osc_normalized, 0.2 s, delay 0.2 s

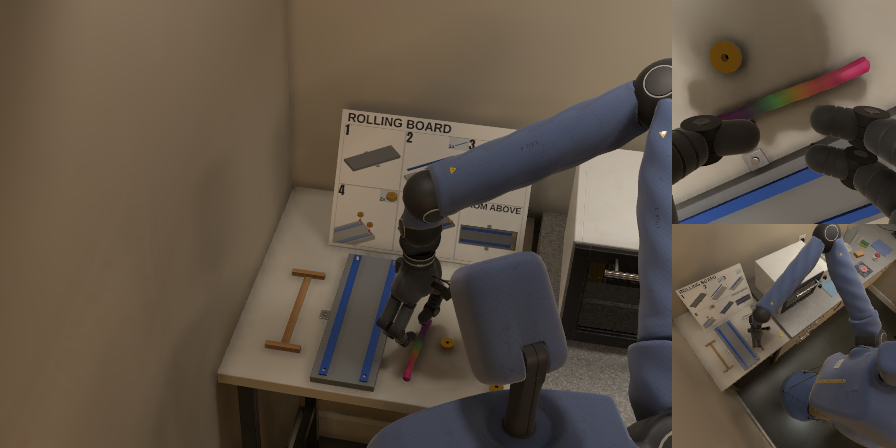R 659 6 62, 2 0 -100, -63 78 -1, 32, tips 0 -28 159, 15 27 160, -15 26 160. Base. Camera -790 327 1527, 77 -9 -63, -12 -99 0

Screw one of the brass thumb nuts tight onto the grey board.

[-0.195, -0.225, -0.030, -0.010, -0.002, 0.444, 0.57, 0.000, 0.000, 0.000, 0.000, 0.000, 0.000, 0.000, 0.000, 0.000, 0.000, 0.000, 0.000]
